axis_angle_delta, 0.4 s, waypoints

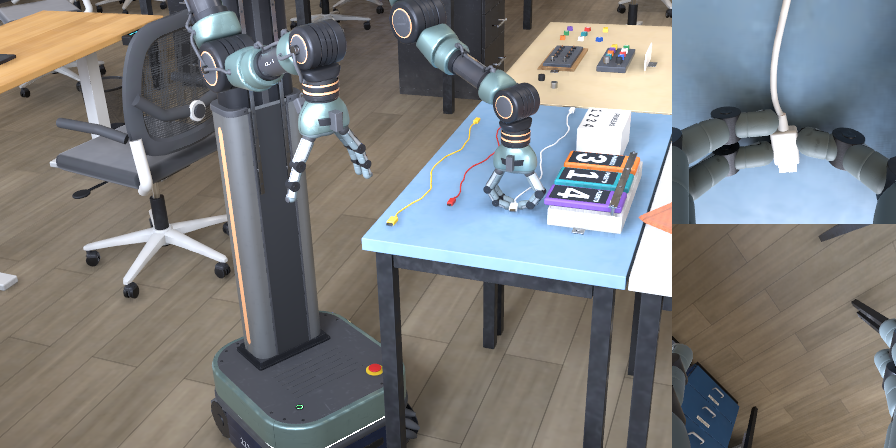R 544 -238 234, 0 0 -100, 0 100 0, 126, tips 0 -75 146, 12 74 147, -12 74 147. L 497 256 -1, 0 0 -100, 89 45 0, 12, tips 0 16 129, 12 -11 130, -12 -13 131. Base. Camera 1694 -988 839, -75 49 -45, 58 81 -7

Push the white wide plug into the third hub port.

right position: 0.0 0.0 0.0; rotation: -0.87 0.49 0.01 0.1
left position: -0.1 0.0 -0.2; rotation: -0.16 0.99 -0.03 0.1; gripper: 0.4; thumb: 0.0 -0.6 -0.3; index: 0.0 0.6 -0.2; middle: 0.0 0.5 -0.2
base: 0.0 0.0 0.0
